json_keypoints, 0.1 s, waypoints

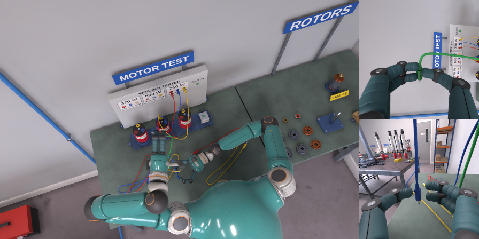R 289 178 140, -25 96 -13, 97 25 -1, 22, tips 0 -20 129, 12 19 130, -12 19 131. L 320 192 645, 94 -33 -9, -9 2 -100, 4, tips 0 12 130, 12 -7 130, -12 -10 131. Base. Camera -72 202 1548, 42 -9 -90, -30 -95 -5
{"right": {"points": [318.4, 63.2, 156.0, 268.2, 173.1, 140.4, 309.0, 183.6, 139.9], "thumb": [0.0, -20.2, 129.0], "index": [11.5, 18.8, 130.5], "middle": [-11.5, 19.2, 130.5]}, "left": {"points": [206.8, 231.1, 656.3, 318.7, 192.1, 633.7, 320.8, 191.6, 657.3], "thumb": [0.0, 12.3, 130.2], "index": [11.5, -7.5, 130.1], "middle": [-11.5, -9.6, 131.4]}, "base": [0.0, 0.0, 0.000]}

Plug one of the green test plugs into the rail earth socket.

{"right": {"points": [317.8, 66.2, 155.0, 267.7, 176.1, 139.2, 308.6, 186.6, 138.7], "thumb": [0.0, -20.4, 129.0], "index": [11.5, 19.4, 130.4], "middle": [-11.5, 19.3, 130.4]}, "left": {"points": [206.9, 231.1, 656.4, 318.9, 192.0, 635.7, 320.7, 191.6, 655.6], "thumb": [0.0, -10.5, 112.1], "index": [11.5, 9.4, 118.8], "middle": [-11.5, 10.6, 118.1]}, "base": [0.2, 0.0, 0.000]}
